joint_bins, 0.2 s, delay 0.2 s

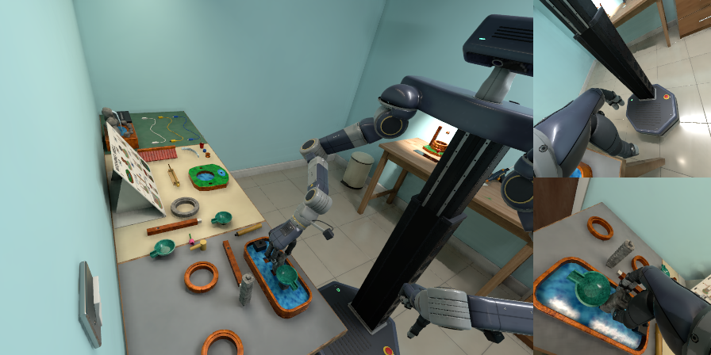R joints 48 47 -101 93 15 -64 61, 500 -132 101, -2 -2 -100, 100 0 -2, 28, tips 16 25 124, 24 68 126, 7 67 126, -10 42 57, -22 41 52. L joints 66 57 -101 97 91 -100 -111, 294 214 151, -2 0 -100, 85 52 -1, 80, tips 15 1 124, 24 -94 126, 7 -94 126, -10 -40 66, -21 -39 59. Torso joints 691. Base. Camera 904 294 789, -48 -69 -55, -86 49 14

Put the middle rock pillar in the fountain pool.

129 128 128 128 128 128 127 34 127 127 128 128 128 128 128 128 128 128 128 128 128 128 128 128 128 128 128 128 128 128 213 128 128 128 128 128 128 128 128 128 128 128 128 128 128 128 128 128 128 128
